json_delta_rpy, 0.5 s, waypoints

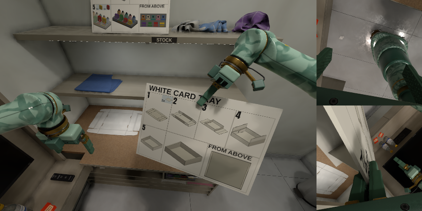R 429 -104 640, -30 56 -77, -84 23 49, 3. L 305 336 478, 1 1 -100, 8 -100 -1, 110. Base. Head 6 40. Camera 96 7 895, 76 8 -64, 10 -100 0

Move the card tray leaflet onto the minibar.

{"right": {"position": {"x": 1.0, "y": 1.2, "z": 0.6}, "rotation": {"roll": 0.0, "pitch": 0.3, "yaw": 0.0}, "grip": 0.00}, "left": {"position": {"x": 0.8, "y": 0.9, "z": -0.1}, "rotation": {"roll": 0.1, "pitch": 0.1, "yaw": -0.9}}, "base": {"forward": -12.1, "left": -17.9, "turn_left": -0.8}, "head": {"pan": -0.3, "tilt": 0.0}}
